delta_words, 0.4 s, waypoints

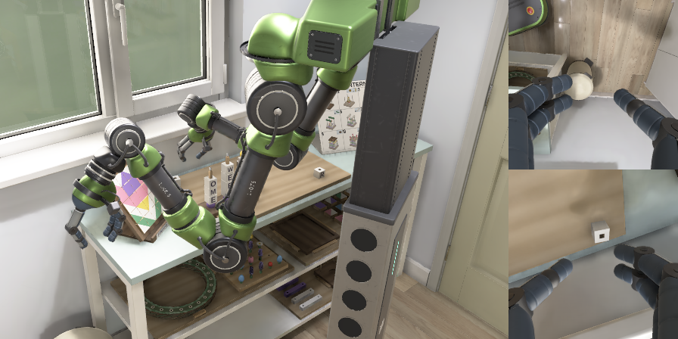R -196 910 1693, -35 90 25, -86 -20 -48, 43, tips 0 -30 145, 12 29 146, -12 29 147. L -320 715 944, -7 100 -1, -77 -6 -64, 43, tips 0 30 146, 12 -30 146, -12 -29 146. Base. Camera 1075, 2 49 87, 100 -3 0

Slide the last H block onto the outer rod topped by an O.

R left 64 down 92 away 31 ccw 1 open 1t500500500i500500500m500500500 L right 0 open 1t500500500i500500500m500501500 B500500500
